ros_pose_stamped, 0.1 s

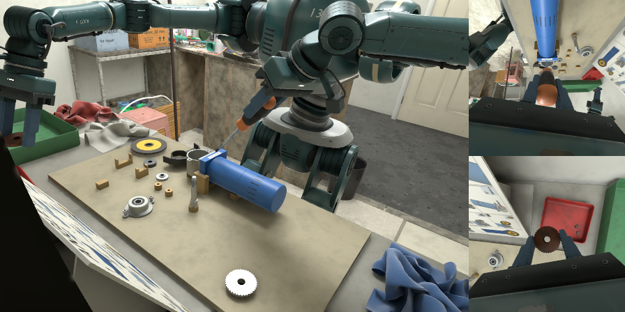R 690 -252 152, 35 10 -93, 31 -95 2, 49. L 385 89 229, 0 -62 -79, 97 -20 16, 29. Base. Camera 875 405 438, -71 -52 -47, -62 78 7
right_pose: {position: {x: 0.6905, y: -0.2517, z: 0.1523}, orientation: {x: -0.970, y: -0.157, z: -0.183, w: 0.019}}
right_gripper: {position: 0.0488}
left_pose: {position: {x: 0.3849, y: 0.0892, z: 0.2294}, orientation: {x: 0.749, y: 0.577, z: -0.198, w: 0.258}}
left_gripper: {position: 0.0289}
base: {forward: 0.0000, left: 0.0000, turn_left: 0.000}

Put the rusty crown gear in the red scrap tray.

right_pose: {position: {x: 0.7047, y: -0.2719, z: 0.1202}, orientation: {x: -0.975, y: -0.085, z: -0.203, w: 0.009}}
right_gripper: {position: 0.0389}
left_pose: {position: {x: 0.3849, y: 0.0893, z: 0.2293}, orientation: {x: 0.749, y: 0.577, z: -0.198, w: 0.259}}
left_gripper: {position: 0.0000}
base: {forward: 0.0000, left: -0.0002, turn_left: 0.000}
